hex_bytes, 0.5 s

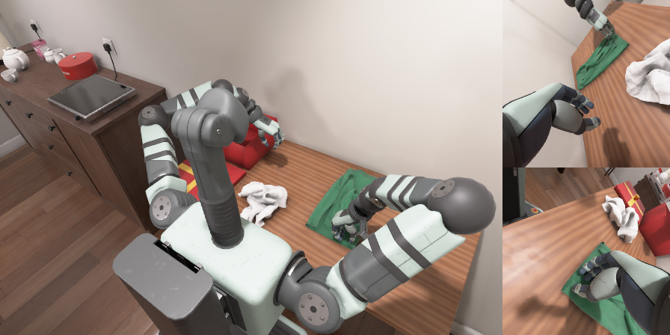R 190 831 562, 20 97 -15, -78 25 57, 20, tips 13 25 105, 18 59 106, 2 58 106, -11 61 103. L -11 713 884, 4 100 9, -93 0 36, 18, tips 13 -24 105, 18 -54 106, 3 -55 106, -11 -54 102. Base. Camera 863, -8 67 73, 99 11 0

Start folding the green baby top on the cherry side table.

80175B80C6F37EA80C8AD8027D28007F78227F580A8127F28058257FB800800800800800800C80800800800800800800800800800800800800800800800
